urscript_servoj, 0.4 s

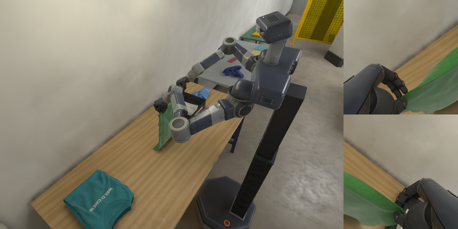R joints 21 98 -105 92 60 -65 82, 550 -42 1213, -1 0 -100, 100 0 -1, 0, tips 16 41 123, 24 57 125, 6 55 124, -10 43 56, -22 42 51. L joints 51 77 -91 99 48 -67 54, 551 196 1190, -1 0 -100, -100 0 1, 4, tips 14 -40 122, 23 -60 125, 6 -57 125, -10 -43 56, -22 -42 51. Torso joints 835. Base. Camera -59 973 1987, 43 -63 -64, -83 -56 0
servoj([0.3673, 1.7187, -1.8363, 1.6098, 1.0520, -1.1365, 1.4346]) # right
rq_move(255) # right
set_thumb([0.016, 0.041, 0.123]) # right
set_index([0.024, 0.057, 0.125]) # right
set_middle([0.006, 0.055, 0.124]) # right
set_ring([-0.010, 0.043, 0.056]) # right
set_little([-0.022, 0.042, 0.051]) # right
servoj([0.8832, 1.3454, -1.5851, 1.7279, 0.8450, -1.1779, 0.9410]) # left
rq_move(245) # left
set_thumb([0.014, -0.040, 0.122]) # left
set_index([0.023, -0.060, 0.125]) # left
set_middle([0.006, -0.057, 0.125]) # left
set_ring([-0.010, -0.043, 0.056]) # left
set_little([-0.022, -0.042, 0.051]) # left
set_torso([0.835])
set_base([0.000, 0.000, 0.0000])

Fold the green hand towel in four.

servoj([0.3837, 1.6486, -1.9113, 1.7699, 0.9480, -1.1694, 1.6058]) # right
rq_move(254) # right
set_thumb([0.017, 0.053, 0.118]) # right
set_index([0.022, 0.049, 0.122]) # right
set_middle([0.006, 0.050, 0.122]) # right
set_little([-0.021, 0.041, 0.051]) # right
servoj([0.9949, 1.2619, -1.7224, 1.8805, 0.7418, -1.1907, 1.0224]) # left
rq_move(255) # left
set_thumb([0.017, -0.051, 0.118]) # left
set_index([0.022, -0.052, 0.122]) # left
set_middle([0.006, -0.051, 0.121]) # left
set_ring([-0.010, -0.042, 0.056]) # left
set_little([-0.021, -0.041, 0.052]) # left
set_torso([0.834])
set_base([0.000, 0.000, -0.0002])
